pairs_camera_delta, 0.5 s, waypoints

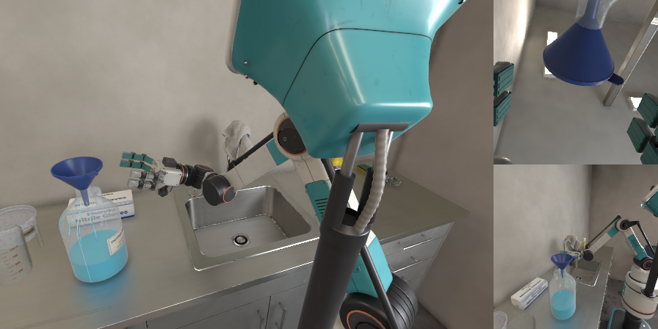R -352 10 740, -77 -14 -63, 53 41 -74, 120. Camera 684, 7 -89 -44

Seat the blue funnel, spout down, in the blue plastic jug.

done
